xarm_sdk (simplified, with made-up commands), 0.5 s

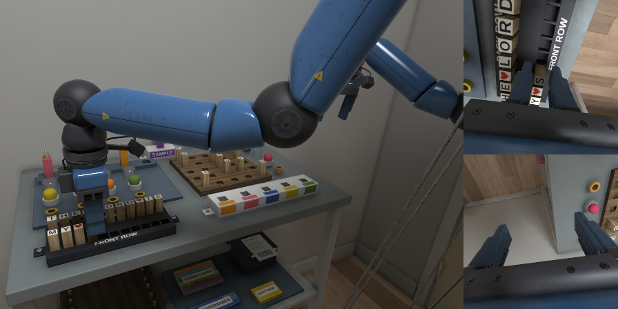R 455 -85 1028, 17 6 -98, -1 100 6, 94. L 357 593 904, 0 0 -100, -100 1 0, 27. Base. Camera -182 630 1255, 79 -47 -38, -49 -87 6
right.set_servo_cartesian([455.5, -85.1, 1028.0, 176.6, 9.5, 179.9])
right.set_gripper_position(850)
left.set_servo_cartesian([357.1, 593.1, 903.9, -179.8, 0.3, -90.3])
left.set_gripper_position(247)
base.move(0.0, 0.0, 0.0)

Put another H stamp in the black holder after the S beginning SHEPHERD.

right.set_servo_cartesian([455.5, -85.3, 1028.0, 176.6, 9.6, 179.9])
left.set_servo_cartesian([392.7, 512.2, 935.8, -180.1, 0.1, -107.9])
base.move(0.0, -0.1, 0.0)
